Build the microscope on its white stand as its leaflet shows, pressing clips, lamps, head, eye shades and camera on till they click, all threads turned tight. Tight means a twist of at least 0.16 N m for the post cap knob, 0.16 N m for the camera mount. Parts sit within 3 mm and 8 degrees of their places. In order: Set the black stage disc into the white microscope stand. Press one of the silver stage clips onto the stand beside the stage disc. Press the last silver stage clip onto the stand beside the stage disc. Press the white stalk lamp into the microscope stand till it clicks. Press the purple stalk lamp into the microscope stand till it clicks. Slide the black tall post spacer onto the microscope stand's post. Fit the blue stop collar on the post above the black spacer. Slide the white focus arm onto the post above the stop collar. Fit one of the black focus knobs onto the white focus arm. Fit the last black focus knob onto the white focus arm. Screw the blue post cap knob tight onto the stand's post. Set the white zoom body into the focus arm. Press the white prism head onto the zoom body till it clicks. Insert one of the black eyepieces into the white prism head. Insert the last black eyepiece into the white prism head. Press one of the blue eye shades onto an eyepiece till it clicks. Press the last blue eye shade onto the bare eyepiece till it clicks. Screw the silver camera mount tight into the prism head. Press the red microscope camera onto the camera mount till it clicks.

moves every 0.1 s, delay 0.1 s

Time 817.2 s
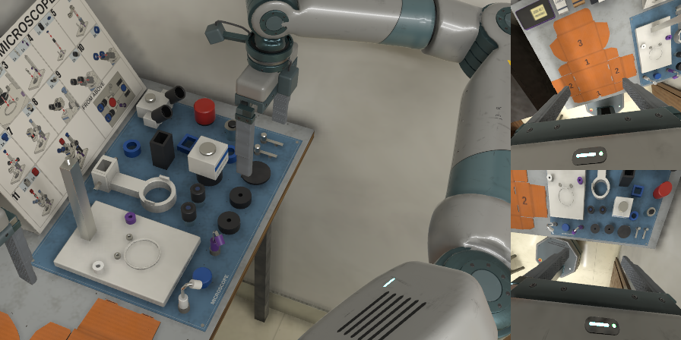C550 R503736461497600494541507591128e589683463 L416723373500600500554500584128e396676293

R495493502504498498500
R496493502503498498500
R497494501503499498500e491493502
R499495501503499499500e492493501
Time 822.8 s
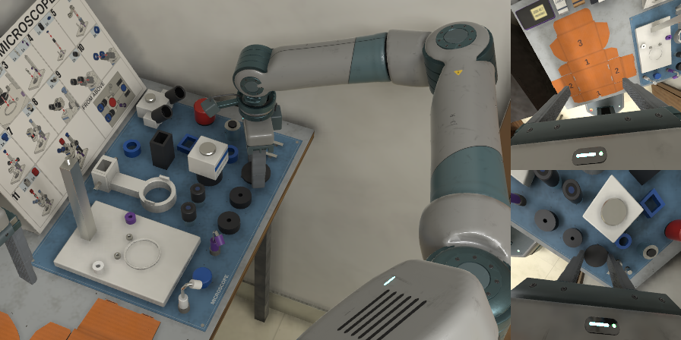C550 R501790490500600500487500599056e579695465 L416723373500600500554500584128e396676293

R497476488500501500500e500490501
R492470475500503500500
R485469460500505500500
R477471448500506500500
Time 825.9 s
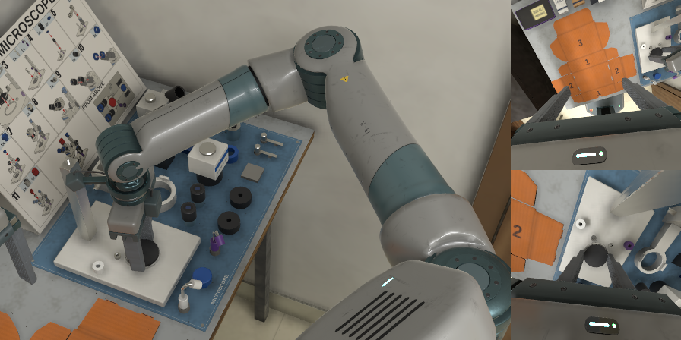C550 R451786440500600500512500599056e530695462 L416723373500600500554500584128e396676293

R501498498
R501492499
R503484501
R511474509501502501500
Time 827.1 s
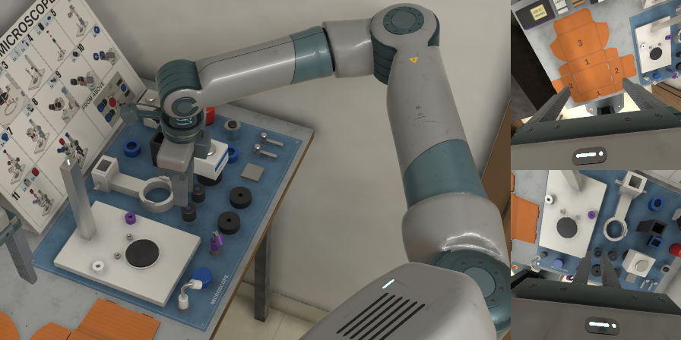C550 R472769464493600502523500597023e564688467 L416723373500600500554500584128e396676293

R542490556502506504500
R542495557502506503500
R542498558502506503500
R541505557502506503500
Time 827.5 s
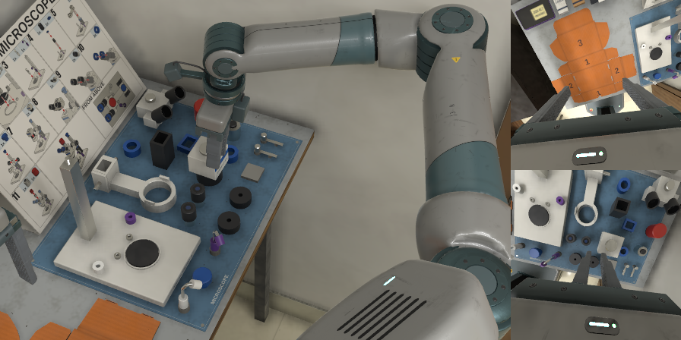C550 R486766483489599504529500596023e578689466 L416723373500600500554500584128e396676293

R540513555502506504500
R534525546502505504500
R527533535501505503500
R517533521501504502500e502508500
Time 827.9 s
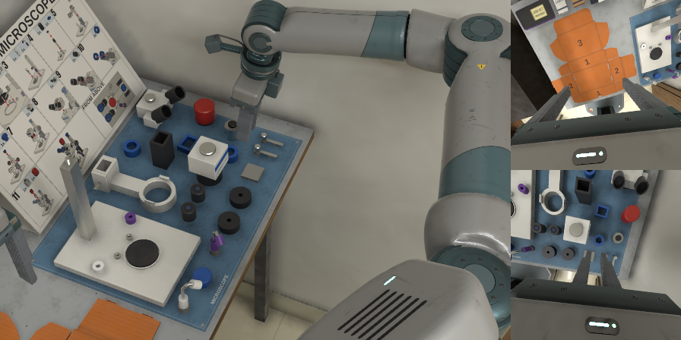C550 R498772501485599505535500594023e586692464 L416723373500600500554500584128e396676292

R509526510e499505500
R503515503e496502501
hold
hold
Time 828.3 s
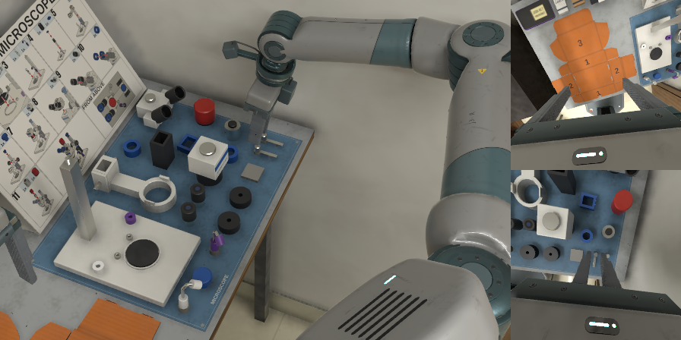C550 R501781505484599506538500592023e587693464 L415723373500600500554500584128e396676292

hold
hold
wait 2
R501502498
R501506498
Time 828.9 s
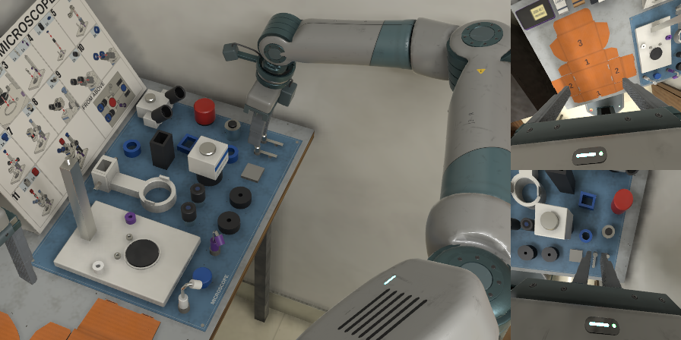C550 R501781505484599507538500592023e587693464 L416723373500600500554500584128e396676292

R501513499
R500518499
R500518499
R500514499
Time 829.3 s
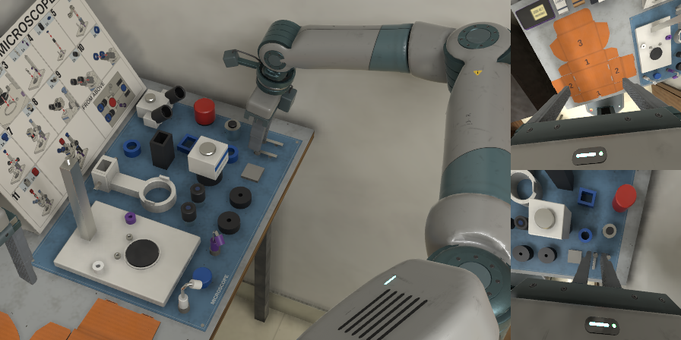C550 R501786505484599506538500592023e585695464 L416723373500600500554500584128e396676292

hold
R501502498
hold
R500499498501499500477
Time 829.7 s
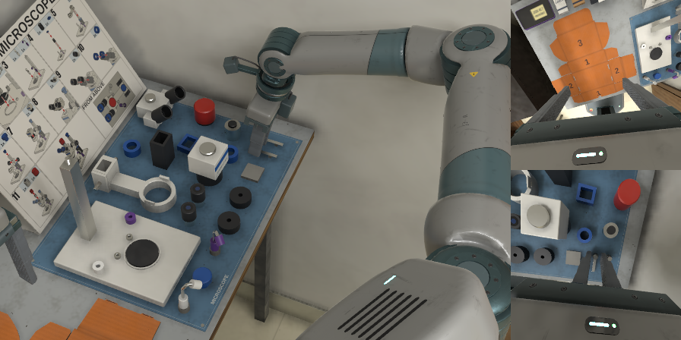C550 R502789505484599506538500592023e585695464 L416723373500600500554500584128e396676292

R500499499
hold
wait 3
R500493499
R500486497
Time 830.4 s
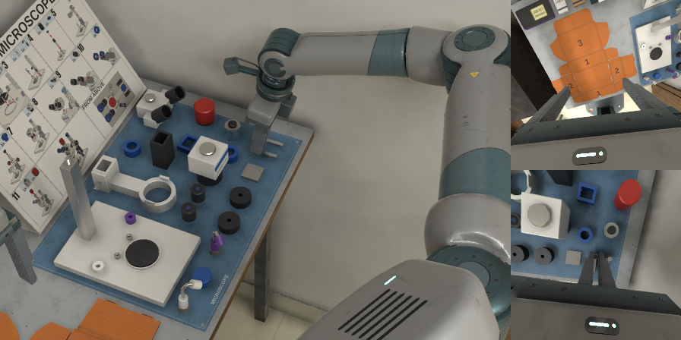C550 R502789505484598507537499593010e585695464 L416723373500600500554500584128e396676292

R498477488
R495471476
R489473460
R482478447
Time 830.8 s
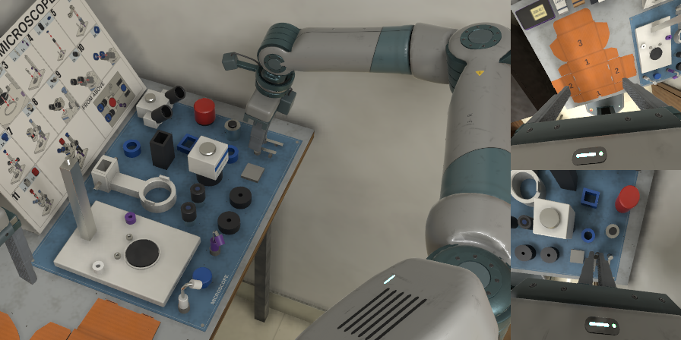C550 R501782501484598507537499593010e588694464 L416723373500600500554500584128e396676292

R475484440e491494503
R470488438499500500500e482495505
R466490439e474495506
R462491441e466497507
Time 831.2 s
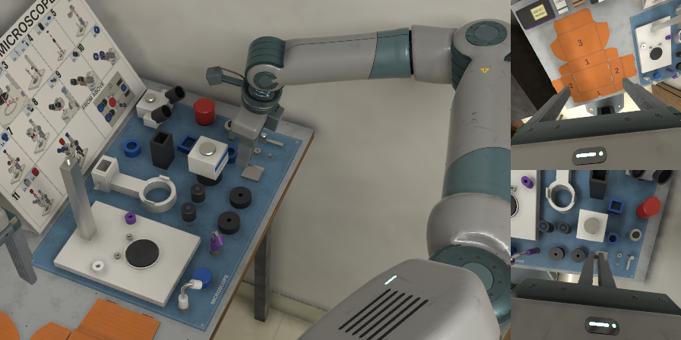C550 R492777482484598508537499593010e585692464 L416723373500600500554500584128e396676292

R459492444e459496507
R455493447
R452494450
R449495452
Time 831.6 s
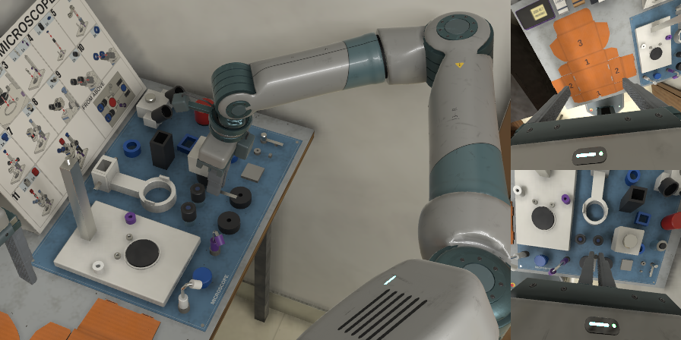C550 R479775464484598507538499593010e570691467 L416723373500600500554500584128e396676293

R446496456e437498501
R444496459e434497498
R442498462e433499495
R442501464e432502491
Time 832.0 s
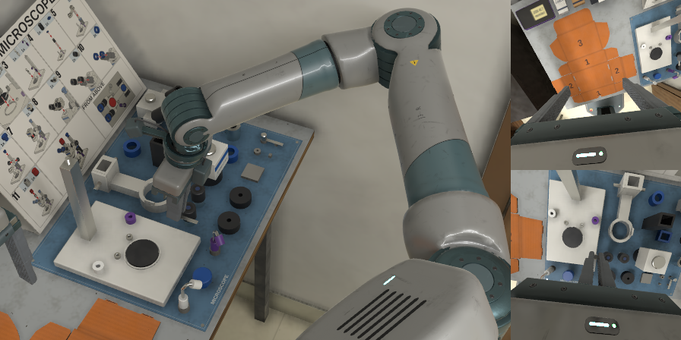C550 R461774450485599507537499593010e550690466 L416723373500600500554500584128e396676293

R444507468e437506489
R451511473e444507487
R465514481
R481514489
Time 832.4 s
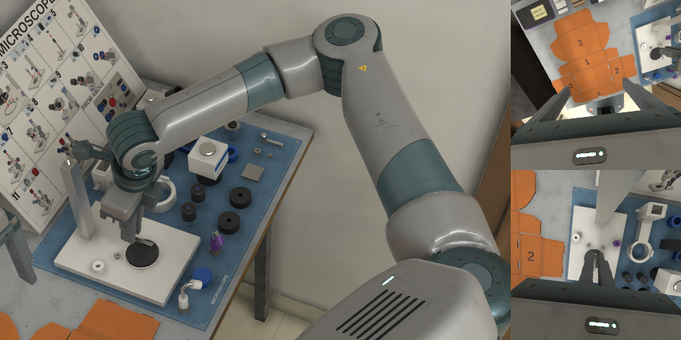C550 R443776440485599507537500593010e531691463 L415723373500600500554500584128e396676293

R493510495
hold
R500501499
hold
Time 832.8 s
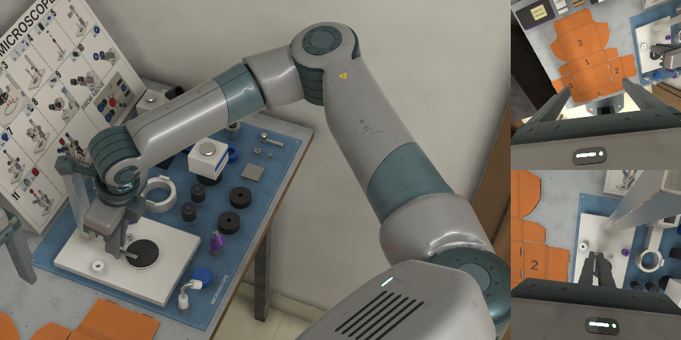C550 R440780438484598507537500593010e529693462 L416723373500600500554500584128e396676293

hold
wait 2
R500502499
R500505499
R500508499
